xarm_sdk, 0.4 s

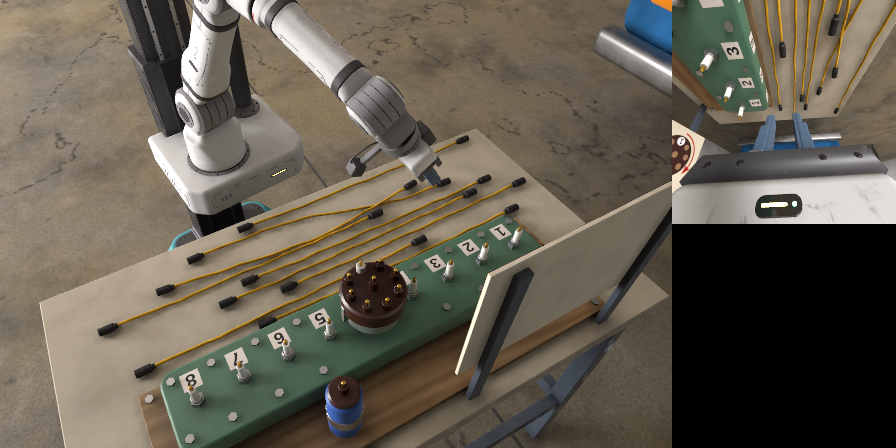R 618 204 213, 6 52 -85, -99 10 -1, 24. Base. Camera 1095 -310 867, -55 36 -76, 57 82 -3
arm.set_servo_cartesian([617.7, 204.0, 212.8, -179.4, 31.6, -95.6])
arm.set_gripper_position(188)
base.move(0.0, 0.0, 0.0)

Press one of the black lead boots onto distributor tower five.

arm.set_servo_cartesian([618.0, 204.0, 174.6, -179.4, 31.6, -95.6])
base.move(0.1, 0.0, 0.0)
